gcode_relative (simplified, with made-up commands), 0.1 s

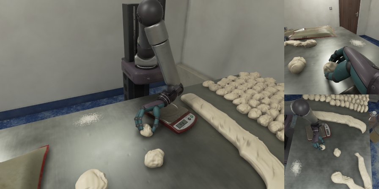R 459 -190 807, 60 -44 -67, -38 -89 24, 37, tips 15 20 125, 21 70 126, 4 73 126, -12 73 122, -27 74 109. Camera 952 -444 1286, -79 37 -50, 42 91 1

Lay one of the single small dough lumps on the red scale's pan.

G91 G1 X-0.1 Y0.4 Z4.6 A0.0 B0.0 C0.0 S20.9
M100 (thumb) 0.0 2.3 0.2
M100 (index) 0.0 -2.4 0.1
M100 (middle) 0.0 -2.3 0.1
M100 (ring) 0.0 -2.2 0.1
M100 (little) -0.1 -1.4 -0.1
